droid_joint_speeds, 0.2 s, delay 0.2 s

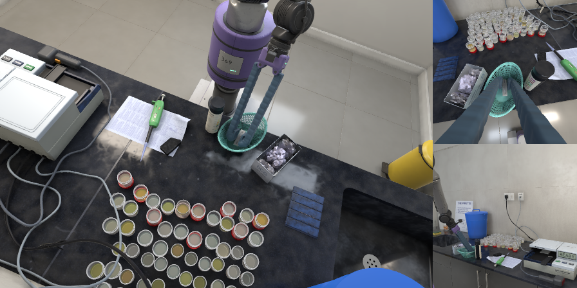R joints -26 17 139 -106 15 146, 633 175 41, 53 -3 -85, -25 -96 -12, 18. Torso joints 75. Camera 1156 162 828, -51 -5 -86, -35 93 15

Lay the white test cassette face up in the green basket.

[0.00, 0.00, 0.00, -0.01, 0.00, 0.01, 0.88, 0.000]
